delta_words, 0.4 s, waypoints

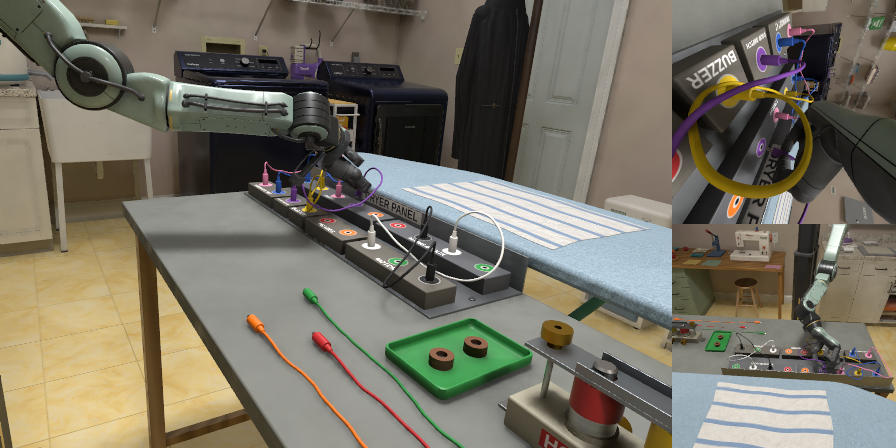R 74 261 1060, 73 62 27, -35 1 94, 0, tips 22 41 128, 25 65 131, 8 54 76, -13 52 67. Base. Camera 329, 2 31 95, 100 -6 0

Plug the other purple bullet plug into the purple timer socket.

R left 1 down 2 near 1 tipaway 0t503508498i502492496m500500499r500500499 B500500500
